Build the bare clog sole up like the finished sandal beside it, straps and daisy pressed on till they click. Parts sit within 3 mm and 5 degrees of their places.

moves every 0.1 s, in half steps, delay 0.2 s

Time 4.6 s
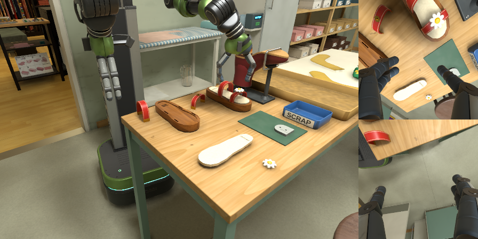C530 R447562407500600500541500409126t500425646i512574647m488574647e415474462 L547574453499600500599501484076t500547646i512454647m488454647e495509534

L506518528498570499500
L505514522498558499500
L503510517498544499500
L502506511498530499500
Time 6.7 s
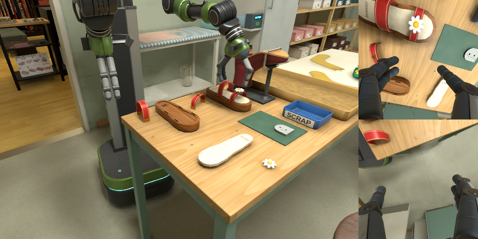C530 R446561406500600500540500408126t500425646i512574647m488574647e414474460 L547578457500600499574500433076t500547646i512454647m488454647e493516545

B545500465
B547500464
B545500465
B540500468
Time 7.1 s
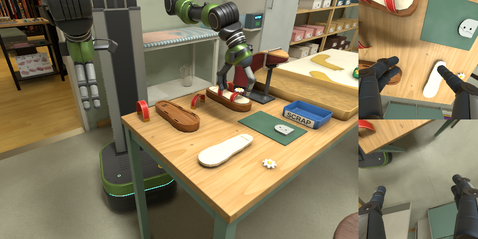C530 R439561393500600500533500406126t500425646i512574647m488574647e411473447 L544578436500600499569500427076t500547646i512454647m488454647e497516524

B533500473
B524500480
L499496508500500500500 B514500488
L500496506
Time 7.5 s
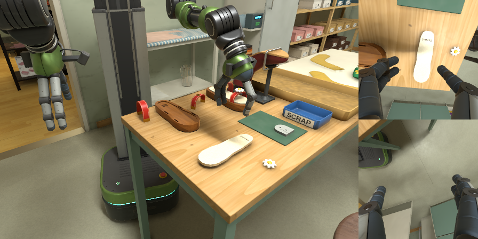C530 R427562371500600501523501403126t500425646i512574647m488574647e405474432 L536579404500600500561500421076t500547646i512454647m488454647e498516502

hold
hold
hold
hold
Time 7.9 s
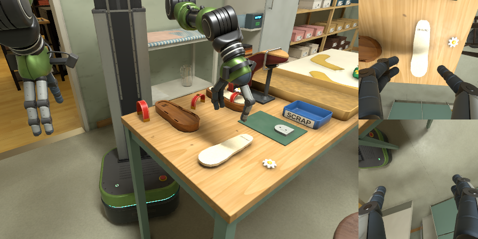C530 R424562368500600501521501402126t500425646i512574647m488574647e404475430 L534579399500600500559500419076t500547646i512454647m488454647e498516497

hold
hold
hold
hold
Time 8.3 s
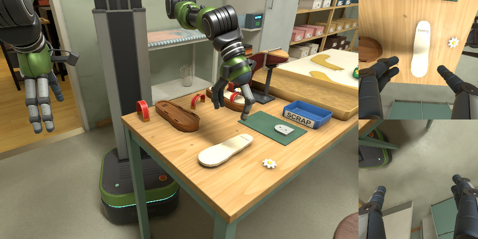C530 R424562369500600500521500402126t500425646i512574647m488574647e404474429 L534578399500600500559500419076t500547646i512454647m488454647e498516497

hold
hold
hold
hold
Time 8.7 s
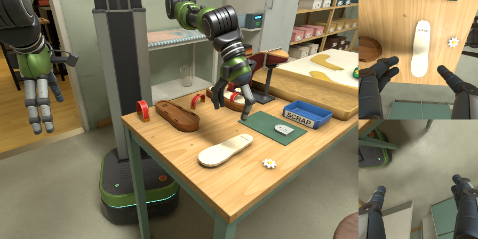C530 R424562369500600500521500402126t500425646i512574647m488574647e404474429 L534578399500600500559500419076t500547646i512454647m488454647e498516497

L501516496t500496500i500504500m500504500
L504536491
L504564489500498500500t500500499i500501500m500501500
L504584489t500491499i500508500m500508500
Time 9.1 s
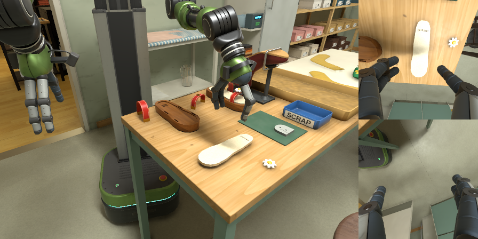C530 R424562369500600500521500402126t500425646i512574647m488574647e404474429 L534578399500600500559500419075t500547646i512454647m488454647e498516497

L500594494t500499500i500501500m500501500
L499596497t500490499i500508499m500508499
L497592501t500503500i500498500m500498500
L499586504t500503500
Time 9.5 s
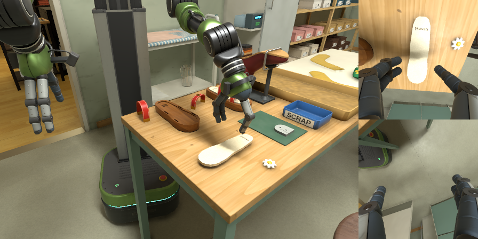C530 R424562369500600500521500402126t500425646i512574647m488574647e404474429 L535590397500600500560500420063t500540645i512460647m488460647e500514492

L499572504
L499554504
L499532504
L499516504
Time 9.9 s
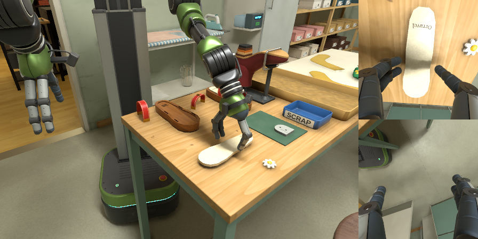C530 R424562369500600500521500402126t500425646i512574647m488574647e404474429 L535605397500600500560500420066t500542645i512459647m488459647e502510486

hold
hold
hold
hold
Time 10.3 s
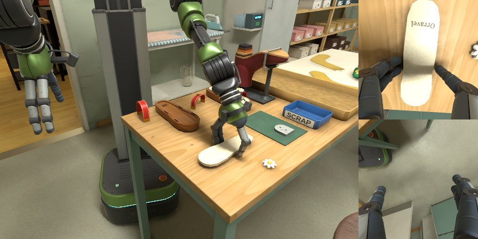C530 R424562369500600500521500402126t500425646i512574647m488574647e404474429 L535609397500600500560500420067t500543645i512459647m488459647e503508483

Lt500495500i500505500m500505500
hold
Lt500495500i500505500m500505500
Lt500495500i500505500m500505500
Lt500495500i500505500m500505500
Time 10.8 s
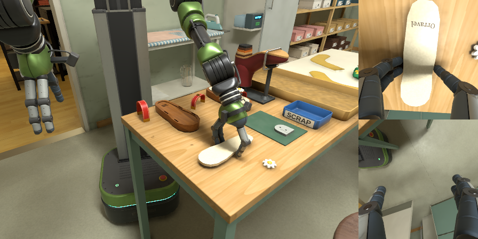C530 R424562369500600500521500402126t500425646i512574647m488574647e404474429 L535609397500600500560500420059t500539645i512462647m488462647e503508483

Lt500499500i500505500m500505500
Lt500497499i500502499m500502499
Lt500492499i500505499m500505499
Lt500487498i500507499m500507499
Li500508499m500508499
L499484504i500510499m500510499
L496462505500498500500i500510498m500510498
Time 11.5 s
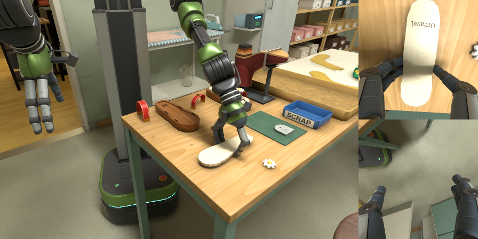C530 R424562369500600500521500402126t500425646i512574647m488574647e404474429 L535609397500600500560500420053t500535645i512465647m488465647e503508483

L486442520500486500500
L467428541500468500500
L449434566500450500500
L436448580500436500500
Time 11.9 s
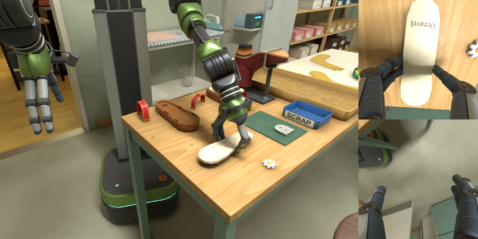C530 R424562369500600500521500402126t500425646i512574647m488574647e404474429 L535607397500600500560500420052t500535645i512466647m488466647e501511486

L431466589500428500500
L428480592501424498500
L428490592501424498500
L428494592501424498500
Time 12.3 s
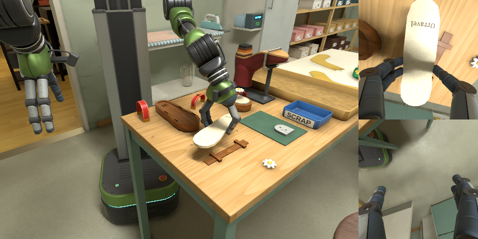C530 R424562369500600500521500402126t500425646i512574647m488574647e404474429 L526597408499600500581500442052t500535645i512466646m488466647e494518501

L430496593500424500500
L429496595500424500500
L428496596500424500500
L427496594502424501500
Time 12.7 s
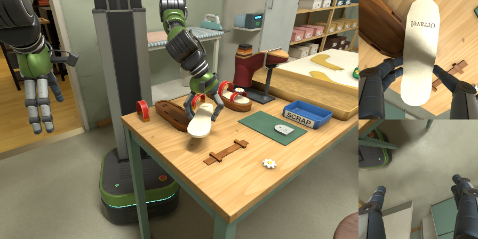C530 R424562369500600500521500402126t500425646i512574647m488574647e404474429 L515595422500600499598500479052t500535645i512466646m488466647e490521511

L427498594502424501500
L428500592502424501500
L432508587502428501500
L439518579502436501500
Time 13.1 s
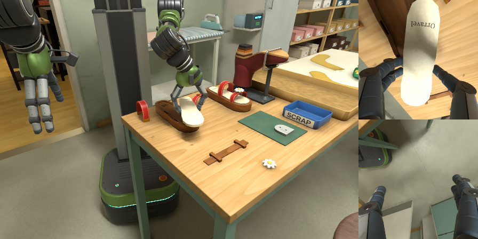C530 R424562369500600500521500402126t500425646i512574647m488574647e404474429 L504595437500600499598500520052t500535645i512466646m488466647e488523519

L451530565502450501500
L468538543502466501500
L482536525
hold
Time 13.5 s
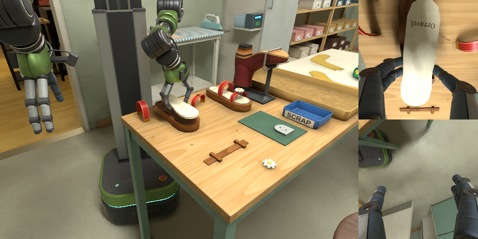C530 R424562369500600500521500402126t500425646i512574647m488574647e404474429 L494597449501600499585500553052t500535645i512466646m488466647e487523525

hold
L499504502
hold
hold
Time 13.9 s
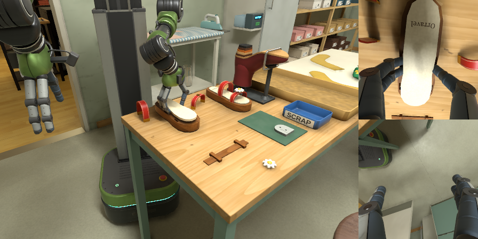C530 R424562369500600500521500402126t500425646i512574647m488574647e404474429 L492602452500600500580500560052t500535645i512466646m488466647e487523525

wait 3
L500498500
hold
hold
L500504500
L500506500
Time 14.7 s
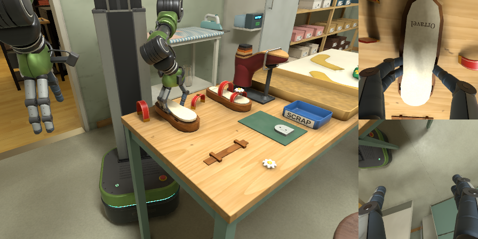C530 R424562369500600500521500402126t500425646i512574647m488574647e404474429 L492602452500600500580500560052t500535645i512466646m488466647e487523525

L500506500
hold
hold
hold
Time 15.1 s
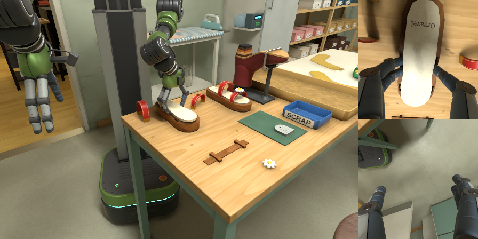C530 R424561369500600500521500402126t500425646i512574647m488574647e404474429 L492602452500600500580500559052t500535645i512466646m488466646e487523524

L501502503
hold
L501502503500498500500
hold
hold
hold
L500502504
L500500504
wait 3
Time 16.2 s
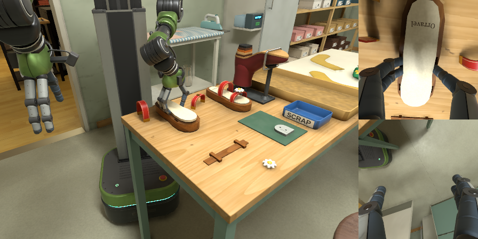C530 R424562369500600500521500402126t500425646i512574647m488574647e404474429 L492602452500600500580500560052t500535645i512466646m488466646e487523524

Lt500494499i500505500m500505500
Lt500499500i500501500m500501500
L501498503t500502500i500499500m500498500
Lt500503500i500497500m500497500
Lt500503500i500496500m500496500
Lt500506500i500494500m500493500
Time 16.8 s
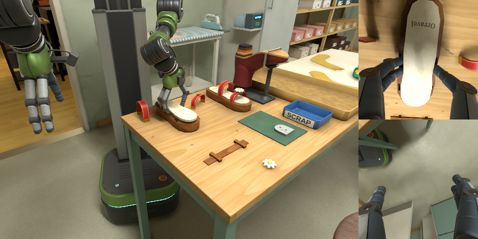C530 R424561369500600500521500402126t500425646i512574647m488574647e404474429 L492602452500600500580500560055t500537645i512465647m488465646e487523525

Lt500505500
Li500495500m500497500
L499498502t500495500i500504500m500505500
L499488502t500488500i500512500m500512500
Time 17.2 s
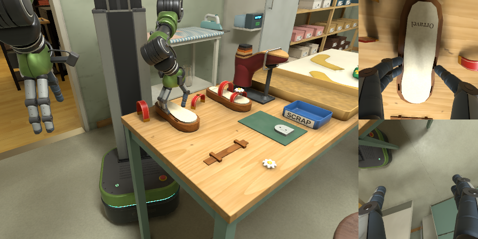C530 R424562369500600500521500402126t500425646i512574647m488574647e404474429 L492602452500600500580500560065t500542645i512461647m488459646e487523525

L502478501t500488500m500512500
L507476498t500488500i500512500m500512500
L511480498t500488500i500512500m500512500
L511488498t500489500i500511500m500512500
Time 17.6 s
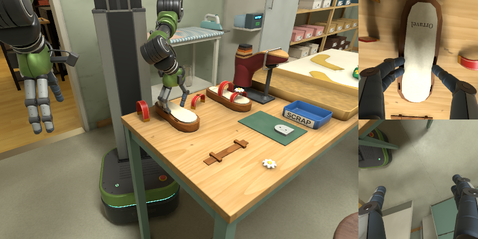C530 R424562369500600500521500402126t500425646i512574647m488574647e404474429 L492601452500600500580500560049t500533646i512468647m488467646e487523525

Lt500497499i500503499m500502499
Lt500497500i500503500m500502500
Lt500498500i500502500m500501500
Lt500493498i500506499m500506499
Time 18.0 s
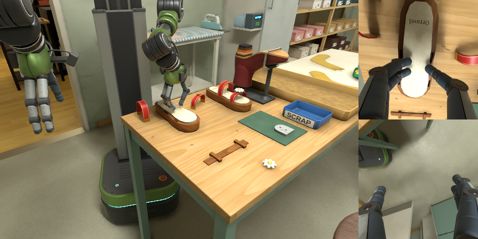C530 R424561369500600500521500402126t500425646i512574647m488574647e404474429 L494599452500600500580500560026t500522646i512479647m488479646e487523525

Lt500499500i500501500m500500501
Lt500496499i500503499m500503499
L499506502t500501500i500501500m500500501
L499512502t500496499i500504499m500504499
